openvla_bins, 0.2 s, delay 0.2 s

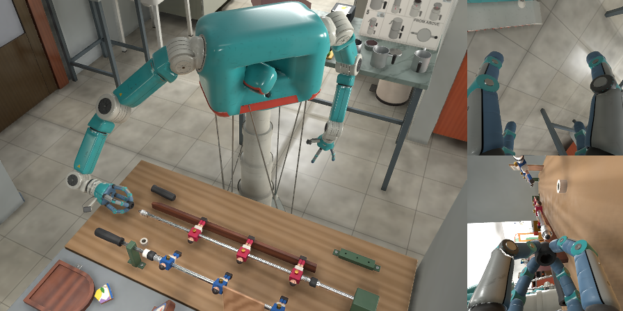R -368 170 1479, 89 39 -22, 24 2 97, 20, tips 0 -16 122, 17 0 122, 0 18 122, -17 0 122. L 426 -23 2070, -9 45 89, -80 -56 21, 126, tips 0 73 123, 73 0 123, 0 -73 123, -73 0 123. Base. Camera 2032, -1 -71 -70

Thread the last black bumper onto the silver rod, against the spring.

129 129 128 128 128 128 12 128 128 128 128 128 128 128 128 128 128 128 128 128 128 128 128 128 128 255 128 128 128 128 128 128 128 128 128 128 128 128 128 128 128
